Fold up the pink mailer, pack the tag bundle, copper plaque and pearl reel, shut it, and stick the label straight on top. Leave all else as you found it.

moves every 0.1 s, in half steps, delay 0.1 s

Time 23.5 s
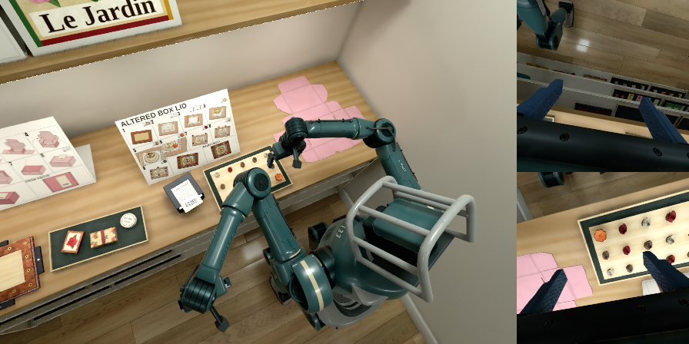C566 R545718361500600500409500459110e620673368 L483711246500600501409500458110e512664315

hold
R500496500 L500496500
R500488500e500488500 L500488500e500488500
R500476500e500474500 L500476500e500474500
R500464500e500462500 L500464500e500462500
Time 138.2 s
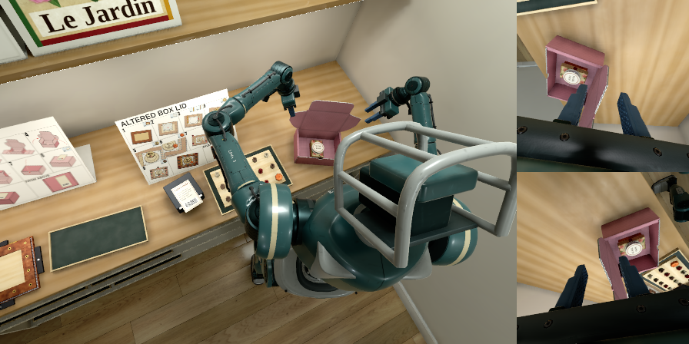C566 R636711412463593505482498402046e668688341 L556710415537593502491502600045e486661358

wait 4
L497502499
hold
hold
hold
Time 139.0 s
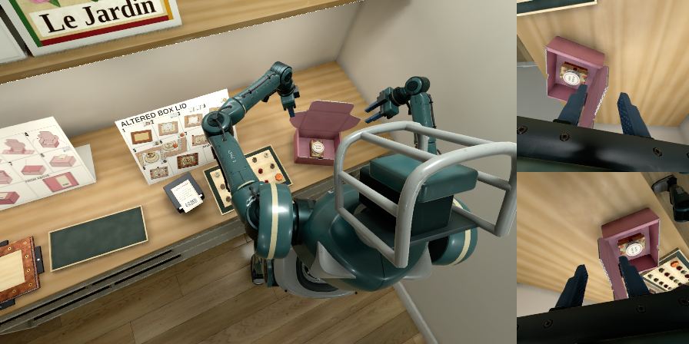C566 R636711412463593505482498402046e668688341 L556711415537593502491502600045e486661357

R490526498498500492488 L513526499499500507489
R478552495496502486474 L526552499498500514475
R472566497496502486500 L532566498497500517500
R474560501498504490473 L526558499499496512477e539512513
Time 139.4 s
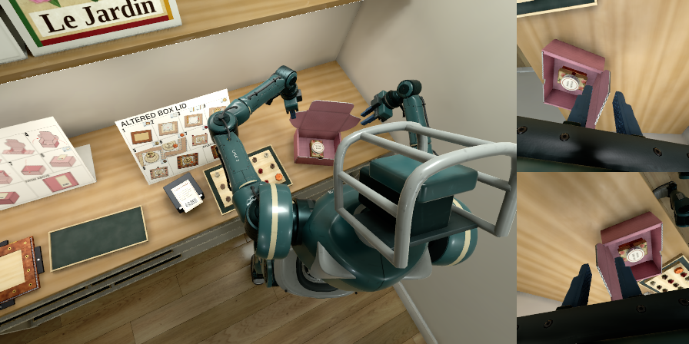C566 R633718412469595504481498402030e667689341 L559718415531595501491502600027e490663359

R481544498497510493500 L517542494499490507500
R489522494498518496483 L510522493501484502487
R494508492502524499500 L505510491500476500500
R496506491500530500500 L504508489500470500500
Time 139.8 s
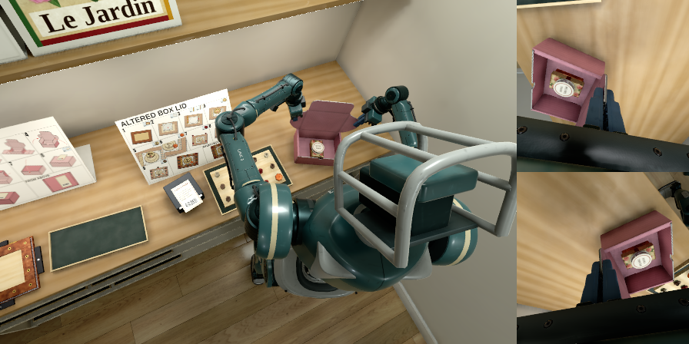C566 R630725411474596505472498404003e664693340 L562724414527596503482502598003e495664360

R495506489498534501500 L506508489500466500500
R495506489497538499500 L507508486498462501500
R492506488497542499500 L507508486498460501500
R492506488497542499500 L509508485498460501500
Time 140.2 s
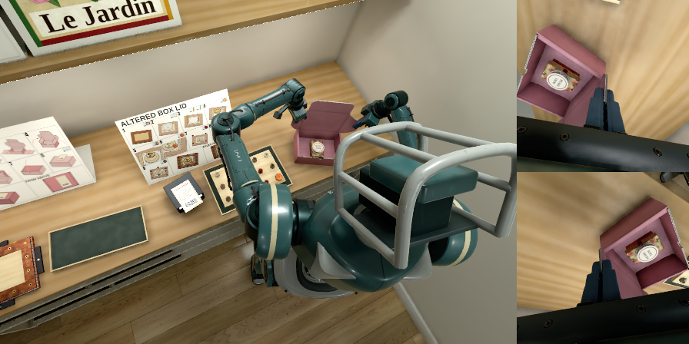C566 R629725409476596512450499413002e665697336 L563724411525596510458502591002e492664359

R490506489497542499500 L509508487498460501500
R491506491497542499500 L511508486499460503500e500494500
R490506492497542499500 L512508488499460503500e505496502
R490506492497542499500 L512508488498460501500e508498503
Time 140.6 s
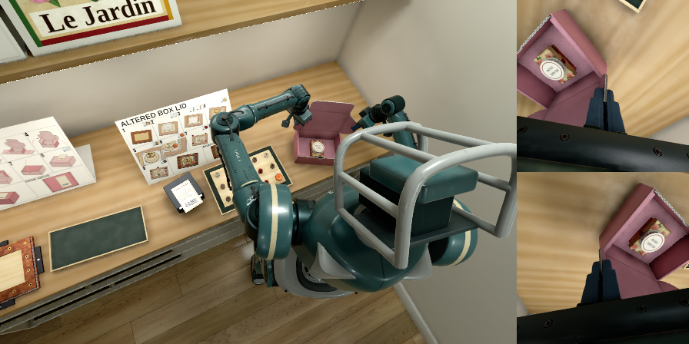C566 R627725406481596519427499432002e665701333 L565724409521596517433501575002e491664359

R490506492496540500500 L512508488498462501500
R489506494496540500500 L515508489498462501500
R489506494496542500500 L515508489498460501500
R487506495496542500500 L515508491498460501500
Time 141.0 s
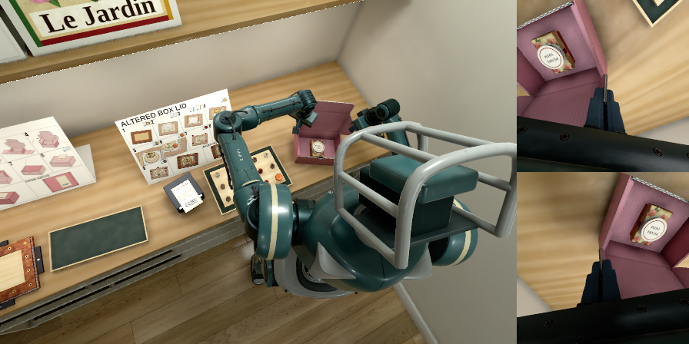C566 R624725404487596524411499455002e662704331 L567724407515596522415501553002e493663360

R488506497496542500500 L515508491498462501500
R488506497496542500500 L516508492498462501500
R488506499496540500500 L517508494499462503500
R488506499496540500500 L515508495499460503500
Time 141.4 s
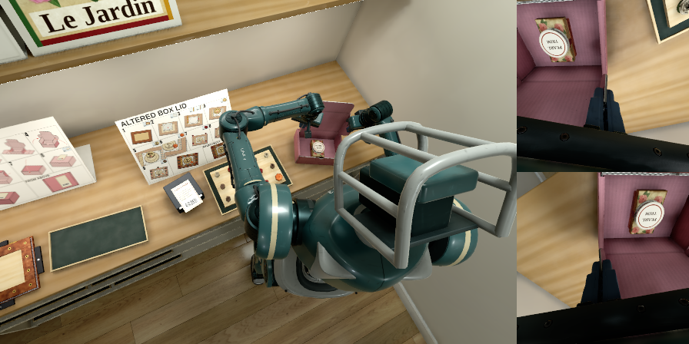C566 R621725404495596526402500483002e657706331 L570724406508597525404501527002e497664361

R487508500496542500500 L516508497498460501500e532500507
R487508501496542500500 L516508497498462501500
R487508501496542500500 L517508499498462501500
R490508502496538502500 L517508499498464501500
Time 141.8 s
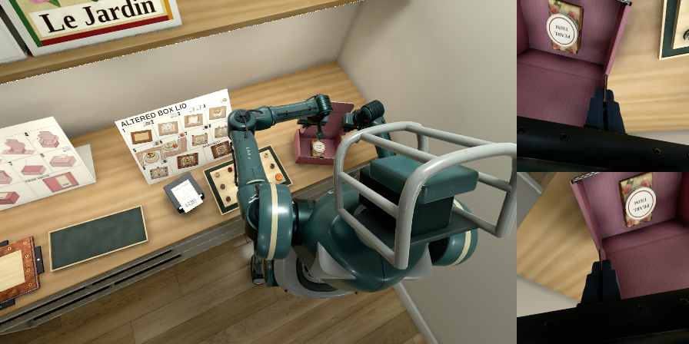C566 R618725404503596526401500511002e651707333 L573724405500597526400500498002e504664362

R495508503496524502500 L511508499498476501500
R501506502496510502500
hold
hold
R508506498496486502500 L497508497498516501500
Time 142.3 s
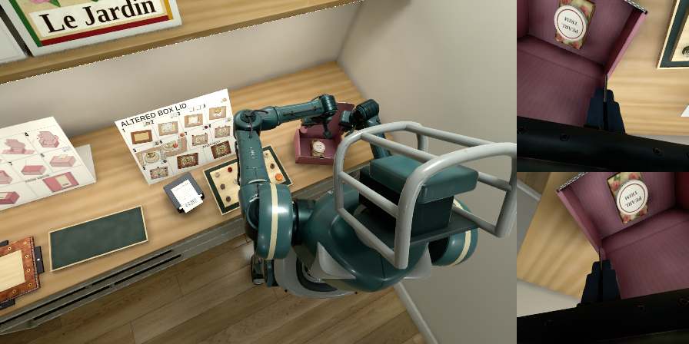C566 R616725404507596526403500525002e646708334 L574724405496597526401500484002e508665363

R514506498496472502510 L490508498498532501510
R517506499496464502505 L488508499498540501505
R518506501496462502509 L487506500498540501509
R515500500501462502500 L486500502502538499500
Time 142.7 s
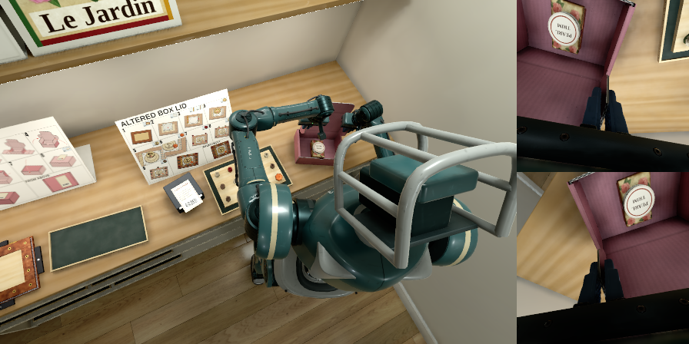C566 R618726403503597526400500509007e650708333 L573725405500597526400500502007e504665362

R514496498505462502511 L485496500504538498511e464492493
R514492498508462503500 L485492500505538497500e461488492
R517486499511462504512 L485484500509540496512
R518474496511462504500 L482474499511540495500
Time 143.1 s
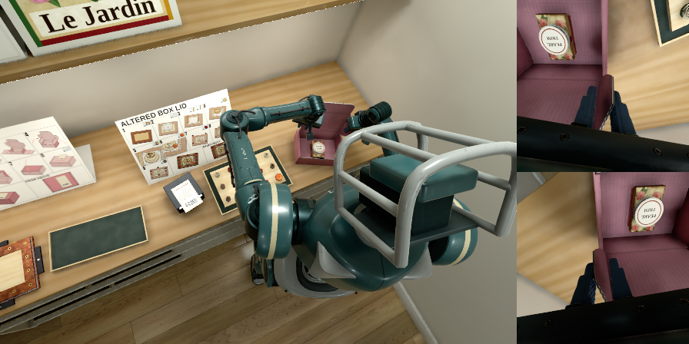C566 R622725403494596528402499481020e657707330 L570724405508596527404500529020e497664361

R520462495511460506517 L479462497510538493517
R523456492511462506500 L475456494510536493500
R530456493511462506509 L470456496510538493509
R546470509510462507500 L457470516509538491500
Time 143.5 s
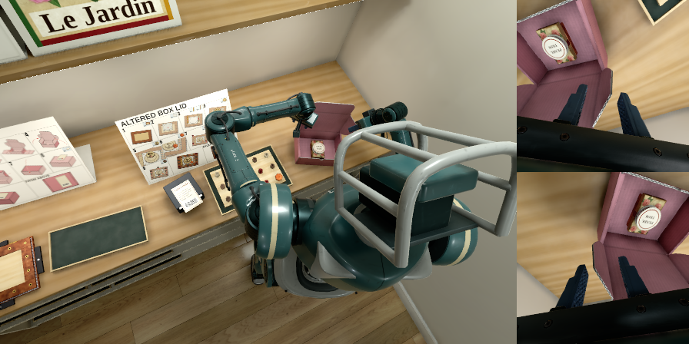C566 R626718402482593532411499454046e665705328 L566717405521593530416501554046e486661357

R557488529509464509500 L446488536507536490500
R546504534508470507500 L456506538506530493500
R530510526507476506500 L474512530506524493500
R518512520507480506500 L483512521506520493500
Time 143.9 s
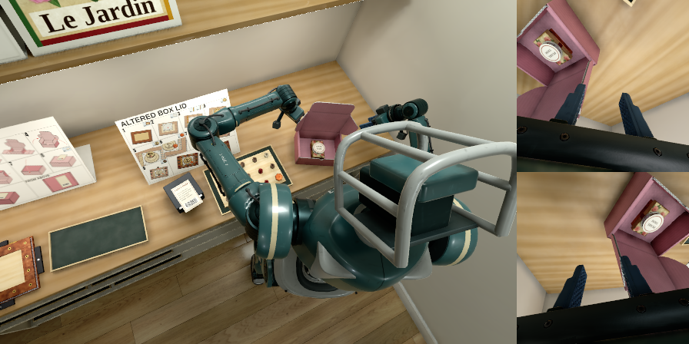C566 R635714406469590532426498433050e672701327 L556714410534590529432502574050e476661352

R517514518505482506500 L485514520504520494500
R509518515505482506500 L492518517504520494500
R503522512505482506500 L501524511504518494500
R498524510505482506500 L503526507504518494500
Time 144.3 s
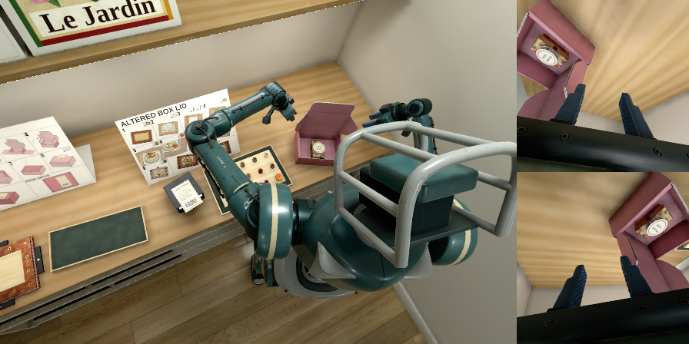C566 R639717410461587530436498423050e673700327 L553717414542587526444502583050e474664350

R495524509505482506503 L505524506504518494503e504512500
R491520504505482506500 L509520505504520494500
R487516500503480505500 L514516498504520494500
R483512497503480505500 L517512494503518492500
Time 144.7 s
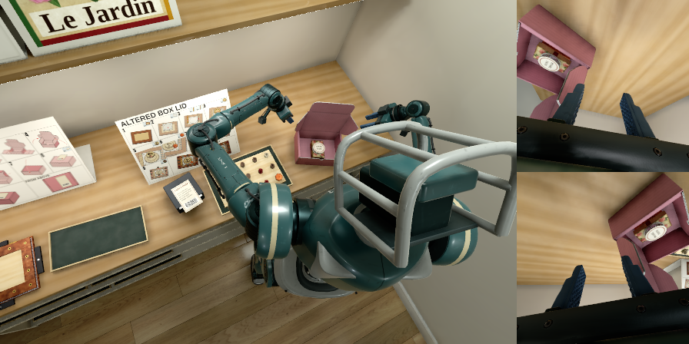C566 R638722412453584527447498415053e672701327 L555722415549584522456502590053e475667350

R481510498505482506504 L517512494503518492504
R480508496503482507500 L518508496503518492500
R481504498503482507503 L520506495501520493503
R480500500503482507500 L519502498501520493500
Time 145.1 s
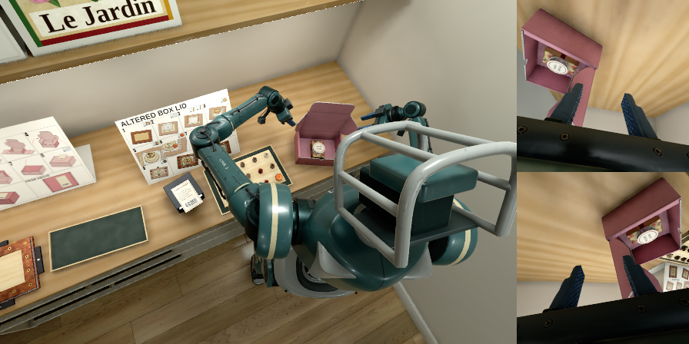C566 R634724411446581522460498409057e671701328 L558724414556581517469502595057e477671350

R479502498503482507500 L519502498501518493500
R478502499502480508500 L521500497501518493500
R478500501502480508504 L522500499501518493504
R479500503502482508500 L524500500501520493500
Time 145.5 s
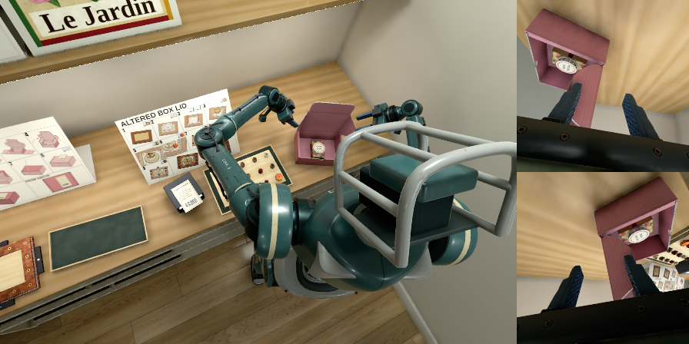C566 R630725411439577515473497404060e669701330 L562724414562578509482502598060e480673351

R478500504503482507500 L523502498500520491500
R477500502501482506500 L523500498500518491500
R474500501501480506496 L524502500501518493496
R474500501502480508500 L526500499501518493500
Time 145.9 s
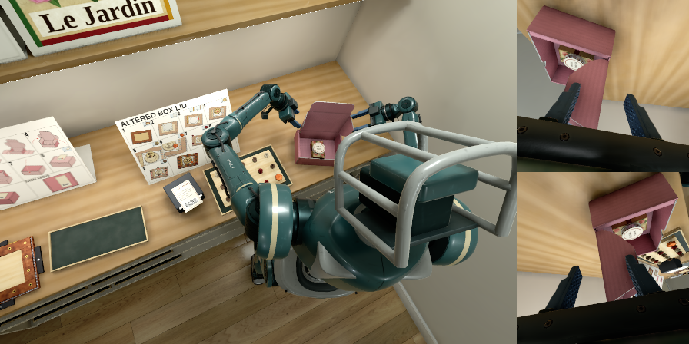C566 R625725411433574507486497401064e666699334 L567724414567574500497503600064e486676353

R474500501502480508488 L528502498498520492488
R466502503501476511500 L534500497499524487500
R459502501500474515483 L542500496498526486483
R459500501499484516500 L542502496498516486500
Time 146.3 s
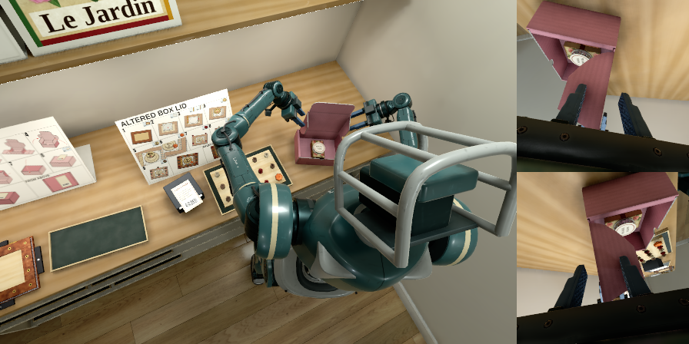C566 R620725412428570496503498400048e661696339 L572724413571569489512503599048e494678356

R466500503500498513481 L535502499499502487481
R480500505499510507500 L519500502498490492500
R494500507499516503482 L507500506499484498490e482500495
R502500510500520500500 L501500511500480500490
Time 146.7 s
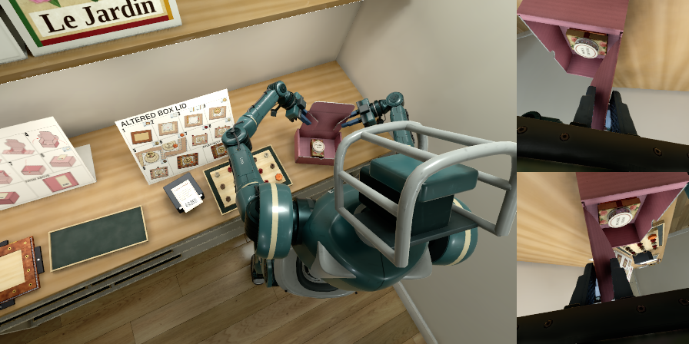C566 R613725412422563493507497400021e657696341 L579725413576563485517503599021e500680357

R504500509500520500494 L497500512500480500492
L496500506500488500494
hold
hold
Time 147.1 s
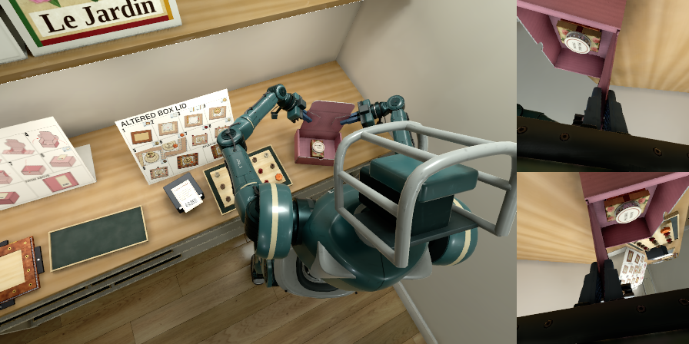C566 R613725414422562502496497400007e658699338 L579725415578563494505503600007e496680356

hold
L495502498500500500514
L490500498501500502528
L484500494501506502500
L479500492500514504528
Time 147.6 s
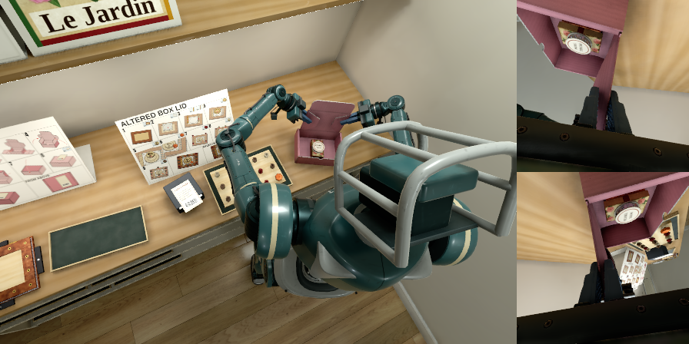C566 R613725414422563502496497400006e658699338 L579725414577563494505503600018e495680355

L471500494502514508500
L462498500501508513514
L450494506503500521500
L446484512503494525500
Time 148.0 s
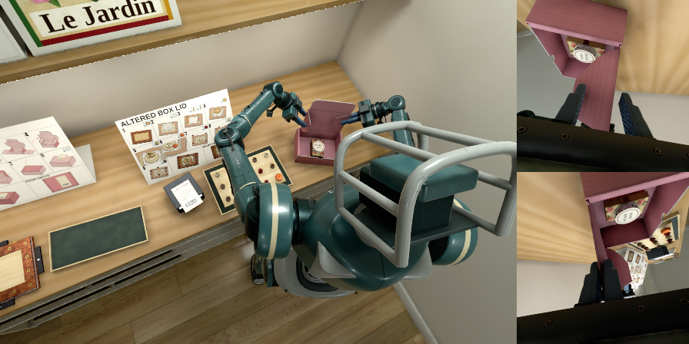C566 R614725414422563502495497400006e658699338 L573725413573567489513502599050e494678356

L462470518506490523500
L482458524509488520500e487454510
L494450529510488517500
L496450530509490515500
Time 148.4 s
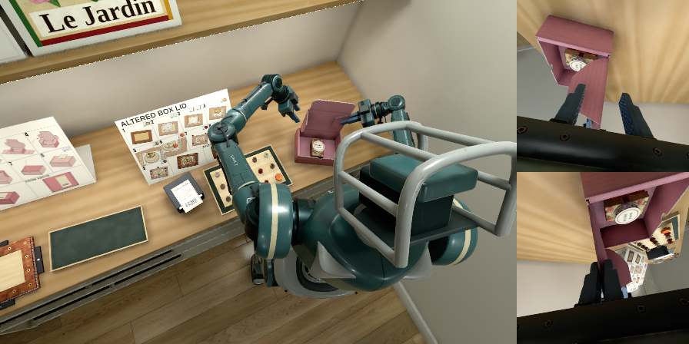C566 R613725414422563502496497400006e658699338 L565719417562579496507500600050e490671357

L508454532509492515500
L520456533509494514500
L526456532507496515500
L528458531507496515500
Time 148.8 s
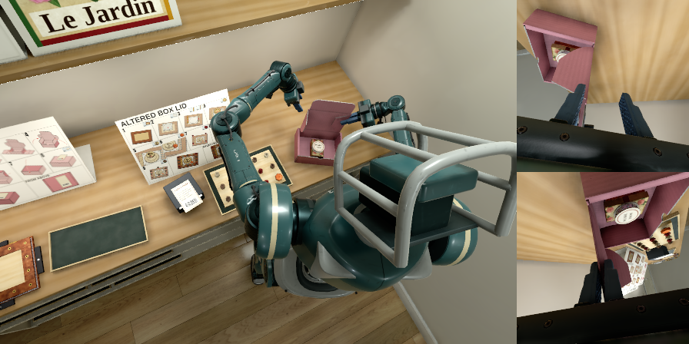C566 R613725414422563502496497400006e658699338 L566709424553585505501493600050e493663360

L534460522509496514500
L541466512509496514500
L545468508509496515500
L548470504509496515500e545464508
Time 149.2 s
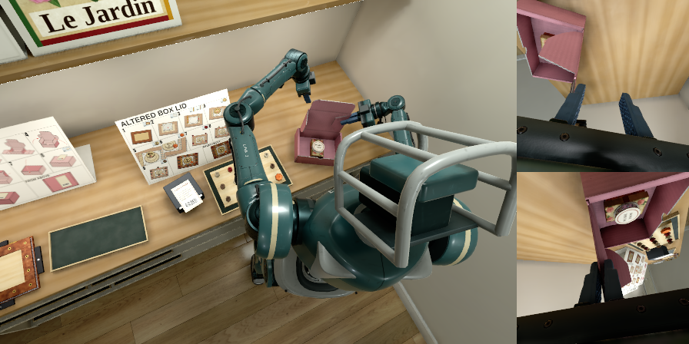C566 R613725414422563502496497400006e658699338 L573701428544589511499488599050e503656363

L561474494508498512500e550470508
L570482479504500509500e554478506
L554494460e521488503
L528504447e484492499
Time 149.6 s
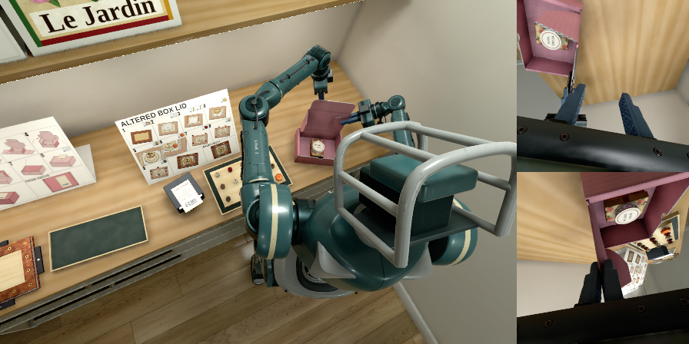C566 R613725414422563502496497400006e658699338 L585696427535592516499483599050e513650365

L507518444e467506500
L501528449e466514498
R499498503500502500500 L499538461
R499498503500502500495 L498548468
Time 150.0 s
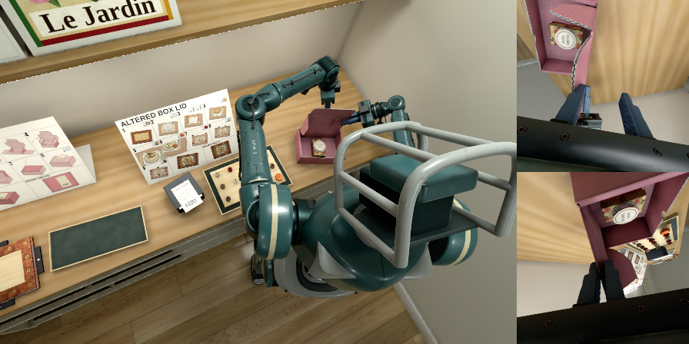C566 R613725413422563501496498400009e658699338 L589698416535592517499482598049e508650364

R500496504498502501495 L496554473
R500496504 L497556479
R500494504498504501500 L497558488
R501496502498504501510 L497548497499500503500
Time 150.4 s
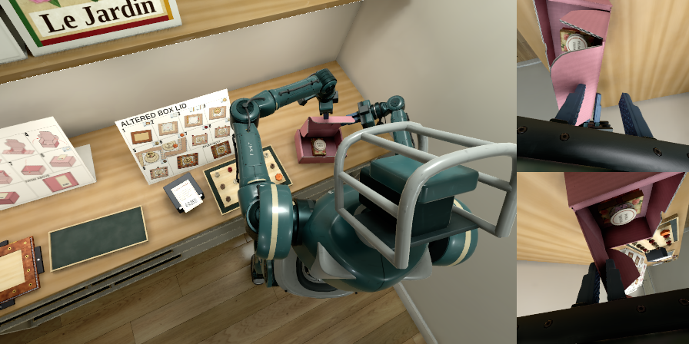C566 R613726413422563501497498400010e658699338 L589706411535592516499483599049e505654364

R503498501 L497530499
R505502497500500500515
R513502494499492498500 L497512503
R517500490498486496517
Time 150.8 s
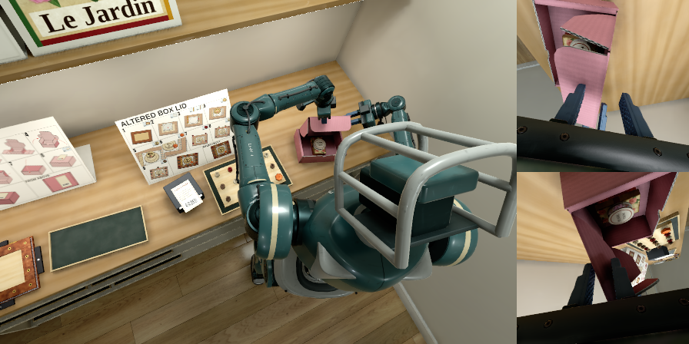C566 R614725413422563502495498400029e659699338 L589710410535592516499484599050e505656364

R527500492500488491500
R538498496500492487507
R549494501500500480500
R554492503498508477504
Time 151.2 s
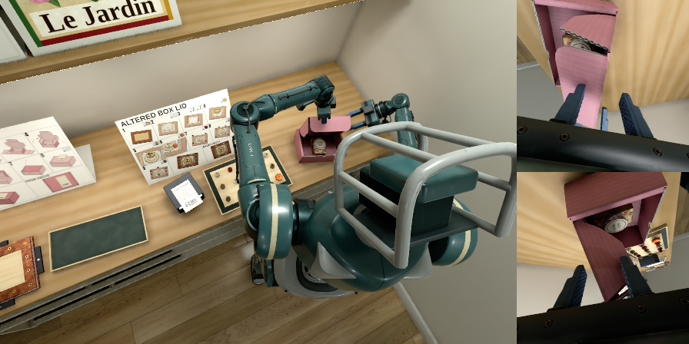C566 R619725412426567496503498400050e661696339 L589711410535592516499484599050e505656364

R545498497493518479500
R533508489486528484505
R525516486484532490500
R525518486484534490504
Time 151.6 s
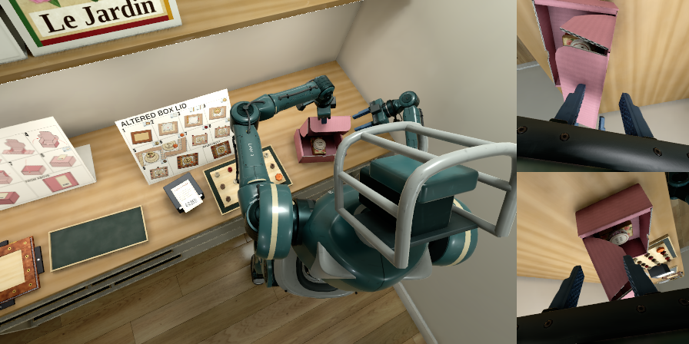C566 R629724411436577501491493401059e666696337 L589711410535592516499484599050e505656364

R524518485484534490500
R519516484484534490504
R517518485484534490500
R516518486483534492504
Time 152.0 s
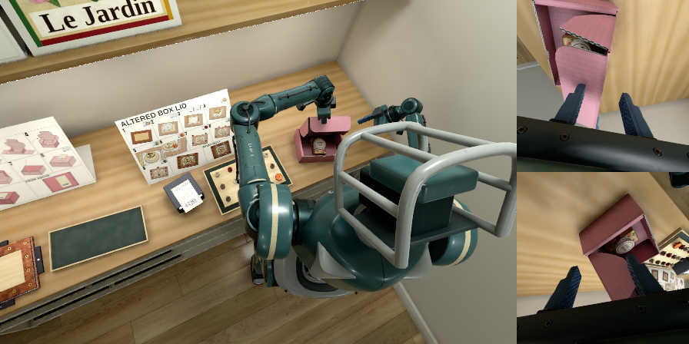C566 R634728407443582507466484407067e670699331 L589711410535592516499484599050e505656364

R511516486483532492500
R509516485484532490504
R506516484484534490500
R506518484484534490505
